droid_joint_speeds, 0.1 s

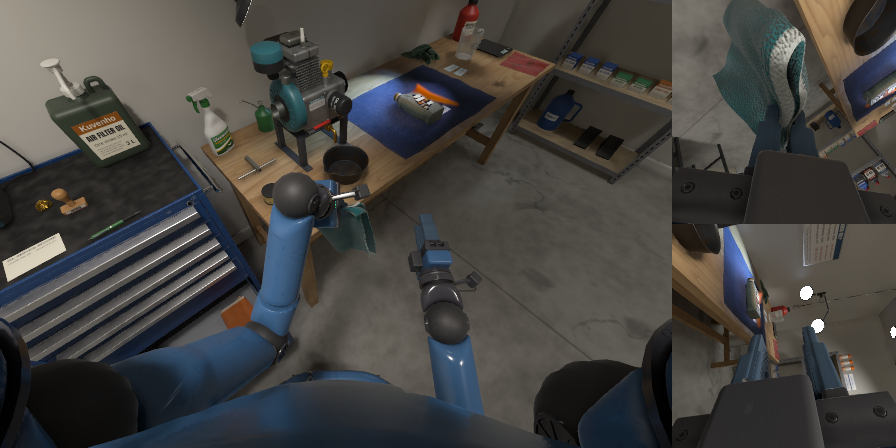R joints -4 -31 140 -11 -20 -80, 460 -205 900, 100 0 0, 0 0 100, 36. L joints -26 19 131 6 -113 114, 500 -11 907, 50 -34 -80, 85 0 53, 12. Torso joints 656. Base. Head 0 55. Camera 104 0 1412, 57 0 -82, 0 -100 0

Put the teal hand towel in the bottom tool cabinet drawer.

[0.00, 0.01, -0.01, -0.01, -0.01, 0.00, 0.62, 0.01, 0.00, -0.01, 0.01, 0.01, 0.00, 0.92, 0.000, 0.048, 0.097, 0.61, 0.00, 0.00]
